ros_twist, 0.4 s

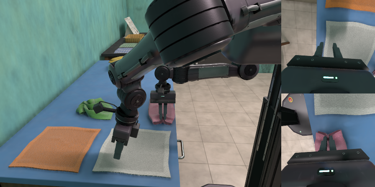R 338 -126 791, 0 13 -99, 100 1 0, 7. L 474 190 844, 26 0 -97, -1 -100 0, 32. Base. Camera 324 715 1285, 12 -91 -41, -99 -12 -4

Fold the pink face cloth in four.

right_twist: {linear: {x: 0.000, y: -0.058, z: 0.060}, angular: {x: 0.10, y: 0.00, z: 0.02}}
right_gripper: {position: 0.007}
left_twist: {linear: {x: 0.000, y: 0.000, z: 0.000}, angular: {x: 0.00, y: 0.00, z: 0.00}}
left_gripper: {position: 0.032}
cmd_vel: {linear: {x: 0.000, y: 0.000}, angular: {z: 0.000}}
